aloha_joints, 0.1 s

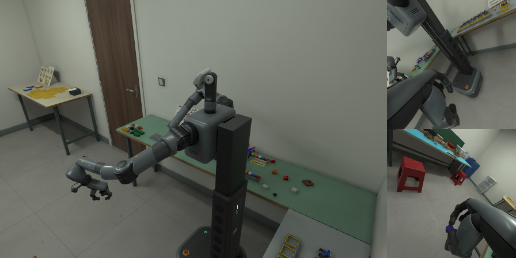R joints 90 47 -114 109 -145 32 -98, 459 -25 899, -1 0 -100, 80 60 -1, 3, tips 17 32 108, 25 58 109, 6 45 63, -14 43 56. L joints 17 72 -24 73 105 -104 -130, 396 521 922, -1 -2 -100, 58 81 -2, 13, tips 17 -26 108, 26 -67 109, 6 -44 75, -13 -41 67. Torso joints 761. Base. Camera -645 953 1889, 58 -67 -46, -76 -65 0
[0.298, 1.259, -0.424, 1.271, 1.834, -1.809, -2.263, 0.14, 0.017, -0.026, 0.108, 0.026, -0.067, 0.109, 0.006, -0.044, 0.075, -0.013, -0.041, 0.067, 1.575, 0.812, -1.987, 1.908, -2.523, 0.554, -1.715, 0.03, 0.017, 0.032, 0.108, 0.025, 0.058, 0.109, 0.006, 0.045, 0.063, -0.014, 0.043, 0.056, 0.761, 0.000, 0.000, 0.000]

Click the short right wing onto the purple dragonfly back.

[0.303, 1.255, -0.426, 1.268, 1.832, -1.811, -2.260, 0.14, 0.017, -0.025, 0.108, 0.026, -0.067, 0.109, 0.006, -0.044, 0.074, -0.013, -0.041, 0.067, 1.574, 0.813, -1.988, 1.905, -2.523, 0.551, -1.716, 0.00, 0.018, 0.041, 0.103, 0.024, 0.049, 0.104, 0.006, 0.045, 0.063, -0.013, 0.043, 0.056, 0.761, 0.000, 0.000, -0.047]
